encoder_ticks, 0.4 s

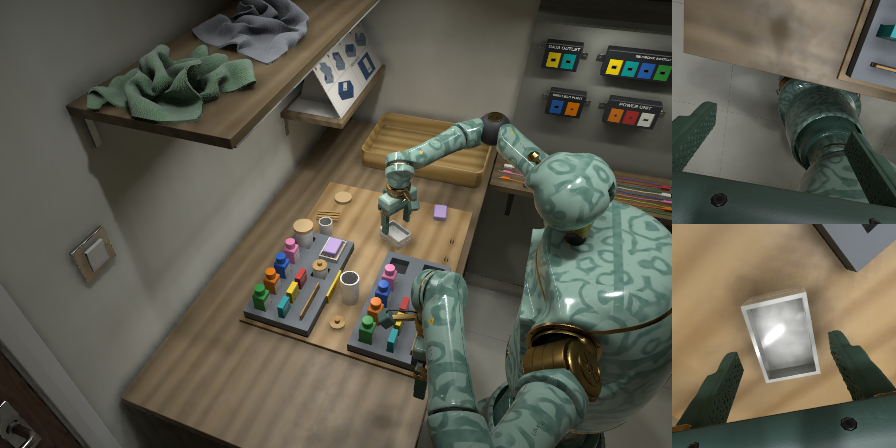R joints 115 49 -109 99 -113 96 -131, 531 -269 76, 0 -1 -100, 50 86 -1, 74. L joints 145 70 -100 139 164 -122 112, 318 266 230, 0 0 -100, 0 -100 0, 110. Torso joints 237. Base. Camera 267 797 1058, 29 -68 -67, -93 -37 -3
3352,2606,812,3176,763,3139,563,74,3698,2840,905,3631,3913,665,3327,110,237,0,0,2048

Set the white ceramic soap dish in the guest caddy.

3350,2603,813,3173,763,3138,564,74,3698,2840,905,3631,3913,665,3327,110,237,0,0,2048
